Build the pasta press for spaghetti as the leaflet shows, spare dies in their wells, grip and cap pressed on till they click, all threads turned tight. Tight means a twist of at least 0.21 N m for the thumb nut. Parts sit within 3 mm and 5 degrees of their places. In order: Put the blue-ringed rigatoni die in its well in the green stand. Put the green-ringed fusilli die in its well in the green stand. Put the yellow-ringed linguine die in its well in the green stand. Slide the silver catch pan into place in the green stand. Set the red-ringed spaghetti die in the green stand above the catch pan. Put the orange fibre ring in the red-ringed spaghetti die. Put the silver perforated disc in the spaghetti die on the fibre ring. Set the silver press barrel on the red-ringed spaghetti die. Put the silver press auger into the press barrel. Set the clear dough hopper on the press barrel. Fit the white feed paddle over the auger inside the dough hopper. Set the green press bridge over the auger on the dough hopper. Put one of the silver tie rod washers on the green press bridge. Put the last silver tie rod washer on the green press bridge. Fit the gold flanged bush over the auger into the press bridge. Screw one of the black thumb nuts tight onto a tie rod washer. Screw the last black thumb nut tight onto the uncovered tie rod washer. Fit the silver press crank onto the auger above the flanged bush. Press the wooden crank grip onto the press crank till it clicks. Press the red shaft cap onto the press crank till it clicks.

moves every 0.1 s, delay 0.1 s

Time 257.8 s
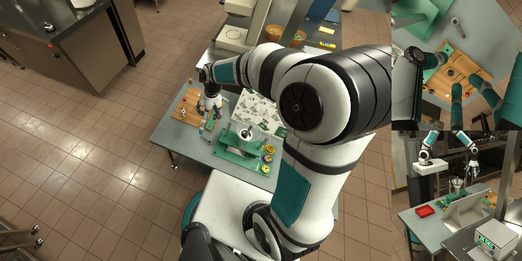C561 R517657360500600499420500560041t500468647i612464629m516522647r484522647l387464629e543534281

R479515516501489500500t500502500i501500500m500500499r500500499l500500499
R480515516501489501500t500504500r500501500
R481515516500489501500t500503501m501501501r499502501l499500499
R481516516500490500500t500501499i499500501m499499500r501499500l499500500
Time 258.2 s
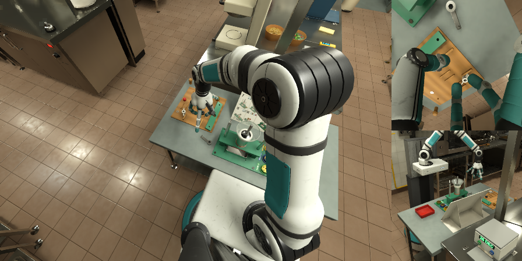C561 R509664367500600499411500546039t500471646i613463629m516522646r485522646l388464629e538541290

R482516517501490500500t500504498i497501503m497496499r503496498l501500501
R483517518501490500500t500501500i499500500m500499500r500499500l501500501
R483517518501490501500t500504499i499500501m499499499r501498499l502500502
R483517518501490501500t500505498i497501503m498497498r502497498l505502504
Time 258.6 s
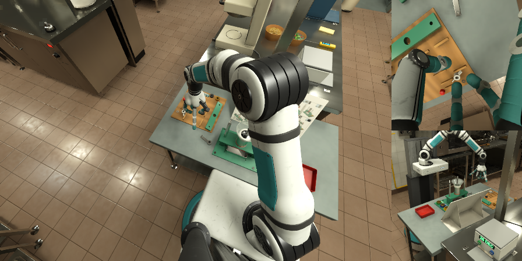C561 R501672375500600499405500532034t500474646i610464632m514520646r486520646l388464630e533550299

R484517518501490500500t500499501i503499497m501502501r498502501l499500499
R485518518501490500500i503499497
R486519518500491500500
R486519519500491501500i503499497r499502501
